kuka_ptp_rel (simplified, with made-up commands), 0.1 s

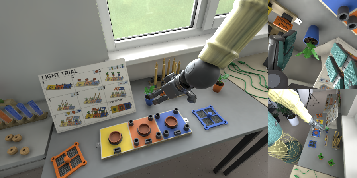R joints 131 14 23 120 -135 -37 130, 756 -118 114, 62 -2 -79, 2 100 0, 69. Torso joints 600. Base. Camera 491 210 517, 61 -44 -66, -64 -77 -8

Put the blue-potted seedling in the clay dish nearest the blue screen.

PTP_REL {A1 -1.60, A2 -0.02, A3 0.09, A4 -1.57, A5 -0.55, A6 0.07, A7 -0.17}
